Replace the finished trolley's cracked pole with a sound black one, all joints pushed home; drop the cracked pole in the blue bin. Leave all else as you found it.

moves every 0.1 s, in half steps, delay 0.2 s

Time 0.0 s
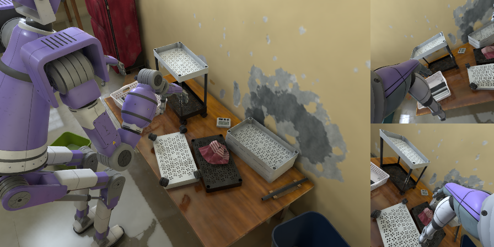C544 R481693479500600500569500572096t515488623i521606624m504606625r487607622e438680401 L412689523500600500431500428096t515512623i521394624m504394625r487393622e336680484

hold
B501502501
B502506504
B504513508
B506520513
B508525516
B509530519
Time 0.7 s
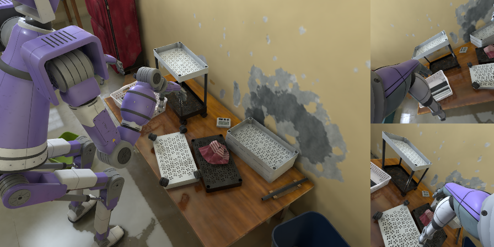C544 R479693483500600500568500573096t515488623i521606624m504606625r487607622e437680404 L409688527500600500432500427096t515512623i521394624m504394625r487393622e334680486

B510533521
B511535522
B511536523
B511535523
B511533522
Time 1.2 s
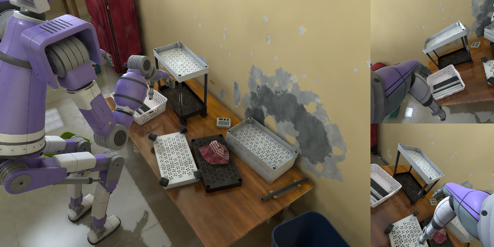C544 R465693507500600500562500578096t515488623i521606624m504606625r487607622e430680423 L393689545500600500437500422096t515512623i521394624m504394625r487393622e322680497

B510531520
B508526516
B506521513
B505515510
B503509506
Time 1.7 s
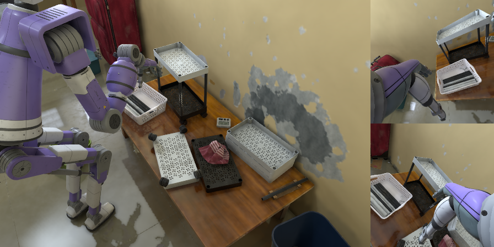C544 R451693528500600500557500582096t515488623i521606624m504606625r487607622e421680443 L375689561500600500443500418096t515512623i521394624m504394625r487393622e307680509

hold
hold
hold
hold
hold
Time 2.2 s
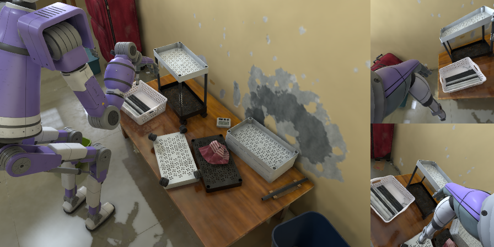C544 R448693532500600500555500583096t515488623i521606624m504606625r487607622e419680448 L372689564500600500444500417096t515512623i521394624m504394625r487393622e304680512

Rt502501500i500502499
Rt527518502i501506497m500506499r500502499
Rt554548492i503523487m500519496r499511496
Rt556576473i505533478m500534487r497525488
Rt525588455i505533475m500534484r496528483
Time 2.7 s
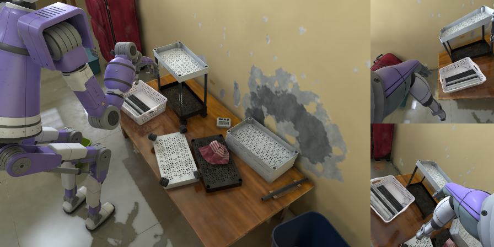C544 R448693532500600500555500583096t531497625i521607624m504610625r487608621e419680448 L372689564500600500444500417096t515512623i521394624m504394625r487393622e304680512

Rt489572459i503521480m501526482r497519487
Ri501508491m501512490r498510492
Rt489513492i500501499m500505495r499506495
Rt495499504i499466519m500484512r500498502
Rt498487514i496419509m500434522r502458519
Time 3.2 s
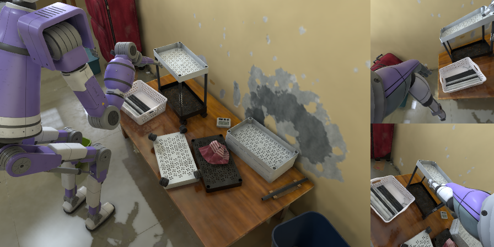C544 R448693532500600500555500583030t561601576i526641601m505652604r483639603e419680448 L372689564500600500444500417096t515512623i521394624m504394625r487393622e304680512

Rt489476521i494406470m501396491r506409502
Rt478469522i496439444m501411448r506407461
Rt478477514r504444439
Rt486488504i500500483r501486455
Rt494497499i500501496m500500492
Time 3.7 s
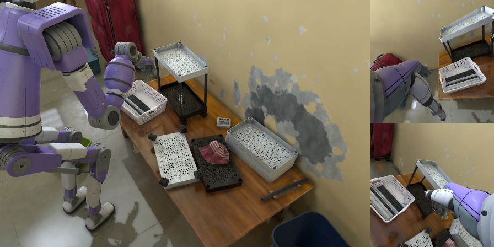C544 R448693532500600500555500583000t545574600i521541572m506541585r489541589e419680448 L372689564500600500444500417096t515512623i521394624m504394625r487393622e304680512

Rt498498500m500501494r500501495
R498502499502502501500 L504500499t500496501i500504501m500504500r500505500
R496504501506508502500t500498501e494500492 L515498501498504499500t500490501i500510501m500510500r500510500
R489508503509516505500t500499500e492500487 L527496500494506500500t500490501i500512501m500512500r500512500
R484512503513522506500e486502479 L542496499491508501500t500488500i500512500m500512500r500512500
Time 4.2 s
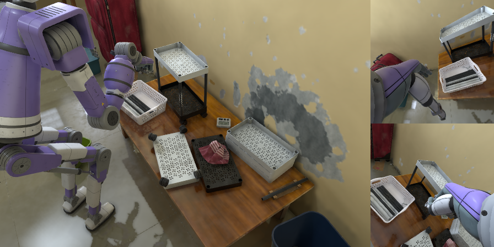C544 R448693532500600501557499582000t535566602i521542564m506540565r490538559e418680448 L373689564500600500444500417096t515510624i521397625m504396625r488396622e304680512

R480514502516528507500e481502475 L555494499489512501500t500488500i500511500m500512500r500512500e550502541
R478516503518530508500e477502474 L563492500487514500500t500488500i500511500m500512500r500512500e546494559
R478516503518532508500e475500475 L569492501485514499500t500487500i500511500m500512500r500512500e546490565
R477516505518532508500e474500477 L570492500485514499500t500488500i500511500m500512500r500512500e543484569
R475518505520532511500e473500479 L572492498484516499500t500490500i500510500m500511500r500510500e542478572
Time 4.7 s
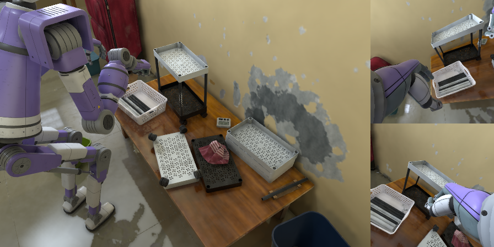C544 R443696533495599515574493567000t535565602i521542564m506540564r490538559e414681442 L386687563499600491436492423059t515491624i521417626m504416625r488416622e315680521

R478520503520530511500e475500481 L570492500485514499500t500497500i500505500m500505500r500505500e545476563
R484520505518530508500e476500484 L570492500485514499500t500498500i500504500m500503500r500503500e545474557
R487522508518530508500e478500489 L571492500486514498500t500501500i500501500e542468558
R491524510518530508500e482500492 L571492500484514497500t500495499i500504499m500502499e540464559
R494526511520530511500e485500495 L570492500484514499500t500499500i500501500m500501500e540460557
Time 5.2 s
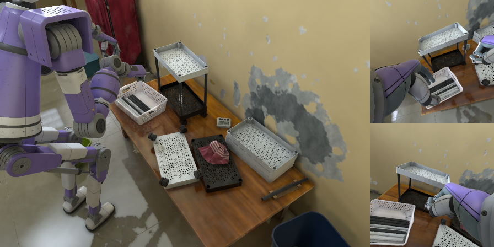C544 R437701535494594534591491541000t535565602i521542564m506540564r490538559e408681437 L405685562496597477427481435038t515481624i521428626m504428625r488427622e327675539

R498530512520532511500e488500498 L571492500485516499500t500497500i500502500e543456554
R505532512520530509500e492500504 L571492500486514498500t500492499i500504500m500502500e543454548
R508534515520530509500e496502507 L572492498487514496500t500499500i500499500m499500500e543452543
R513536517520530511500e498502514 L572492498489512496500m500499500e545454536
R519538519520530511500e502504520 L571494500491510495500m500499500e549462518
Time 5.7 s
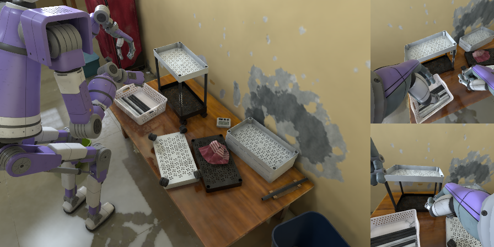C544 R437709539498586551599494513000t535565602i521542564m506540564r490538559e404681437 L423683562492593465419473448028t515474624i521432625m504430625r488428622e339664553

R523540520520530509500e505504523 L570494498494508492500
R526544523520530509500e512504527 L571494496497506489500
R530546524522530511500e522502530 L570494498501502485500
R532546523522530511500e529500533 L570496498505498485500
R534548524520530511500e530500537 L568496497508496482500
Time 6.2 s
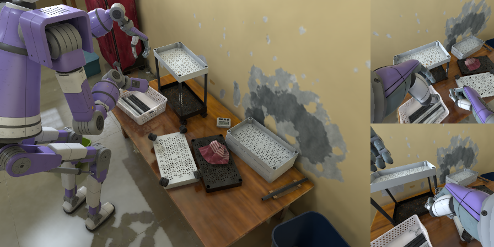C544 R443719545507575566599504485000t535565602i521542564m506540564r490538559e405682442 L442681561494591460413475456033t515477624i521429625m504429625r488428622e352654557

R536548526520530511500e515502545 L567496494509496480500
R536548526522528511500 L564496496511494478500e523494488
R536548526522528509500 L563496495513492479500e517486499
R534546524520528509500 L554496496510494482500e513482506
R531540523516526509500 L543498497507496485500e511486504
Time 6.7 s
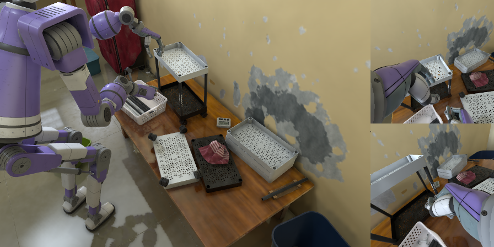C544 R453732553519562576591518462000t535565602i521542564m506540564r490538559e410682453 L461680560511594467412493452033t515477624i521429625m504429625r488428622e362651553

R524530518512520508500 L532498498506496489500e508490502
R515518511509512505500 L520500498504496493500e504494501
R505510504504506501500 L509500499e502496501
L503500499501500498500
hold
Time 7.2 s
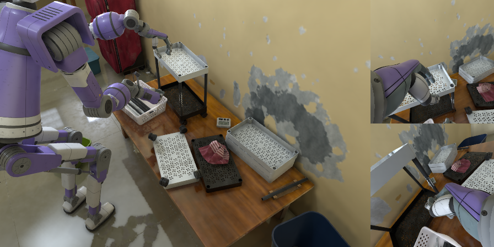C544 R460740558529554579581529450000t535565602i521542564m506540564r490538559e409681465 L470680560521594473414504449033t515477624i521429625m504429625r488428622e365648554

hold
R500498500
L500498500
Re499508496 Le499506504
Re498516493 Le500510506
Re499520491 Le500514506
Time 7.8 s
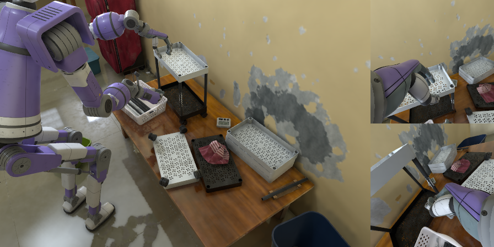C544 R459740558530554579581529449000t535565602i521542564m506540564r490538559e409681466 L470679560521594473414505449033t515477624i521429625m504429625r488428622e365648554

R502498501e499522491 Le502516507
Re499526491 Le503518509
R500498500e499532489 L500498500e503522509
Re499534489 Le505524512
Re499538491 Le506526513
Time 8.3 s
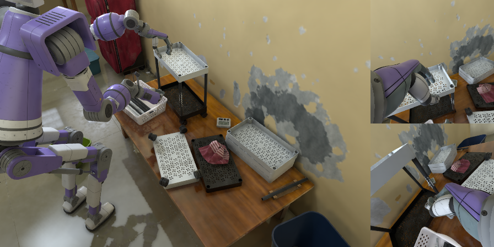C544 R460740557530554578581529449000t535565602i521542564m506540564r490538559e408686464 L470679560522594473414505449033t515477624i521429625m504429625r488428622e365651556

Re499540491 L500498500e506528513
Re498542493 Le508528513
Re498544493 Le510528516
Re500546494 Le510530516
Re499544496 Le510528514
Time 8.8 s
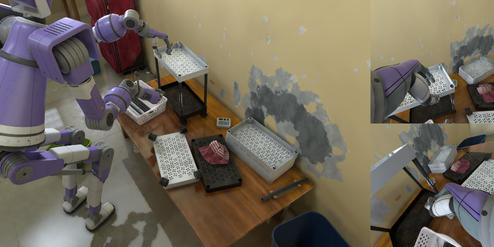C544 R459739557530554578581529449000t535565602i521542564m506540564r490538559e408696461 L470679560522594473414505449033t515477624i521429625m504429625r488428622e367658559

Re499544497 Le512530514
Re500544500 Le512528514
Re502546501 Le514528515
Re501546503 Le514528515
Re501548504 Le516530516
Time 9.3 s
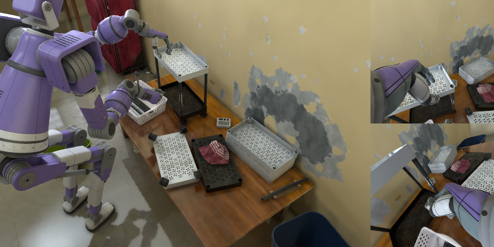C544 R459740557530555578581529449000t535565602i521542564m506540564r490538559e408708460 L470679560522594473414505449033t515477624i521429625m504429625r488428622e370666563

Re501550504 L500500500e516530516
Re502548507 Le516528516
Re504546508 Le517526514
Re503540509 L500500500e515522511
R500502500e501532509 Le511518510
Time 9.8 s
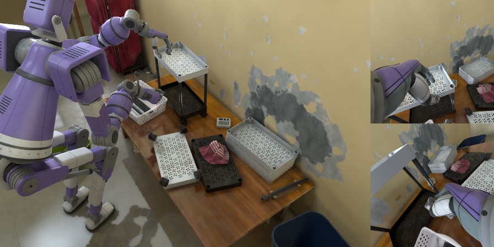C544 R460739557530554578581529449000t535565602i521542564m506540564r490538559e408721461 L470679560522594473414505449033t515477624i521429625m504429625r488428622e374674567

Re500526506 L500502500e510514508
Re500522506 Le508510507
hold
Re501512504 Le503506503
R500502500
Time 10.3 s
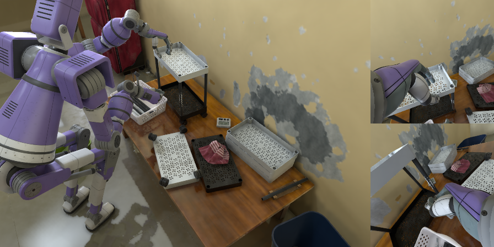C544 R460739557530554579581529449000t535565602i521542564m506540564r490538559e409729463 L470679560521594473414505449033t515477624i521429625m504429625r488428622e377678570

hold
hold
R500502500
hold
hold
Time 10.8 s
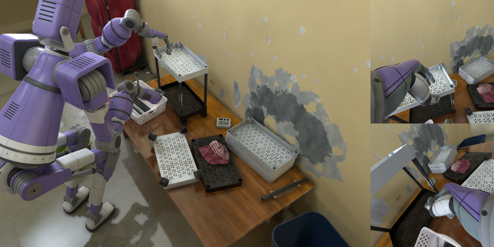C544 R460740557530554579581529449000t535565602i521542564m506540564r490538559e409731464 L470679559522594473414505449033t515477624i521429625m504429625r488428622e378679570

Le491488514
Le479462533
Le471442543
L500500500e471432543
Le473428538
Le476424530
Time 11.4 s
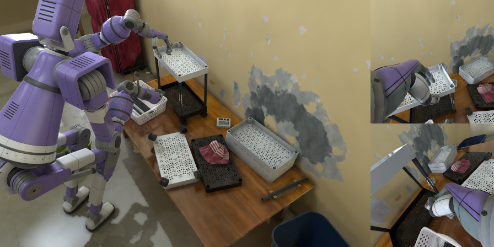C544 R460740557530554579581529449000t535565602i521542564m506540564r490538559e409731464 L470679560521594473414505449033t515477624i521429625m504429625r488428622e374672576

L500498500e478418522
Le480418515
Le483418507
L500500500e487418500
Le492420493
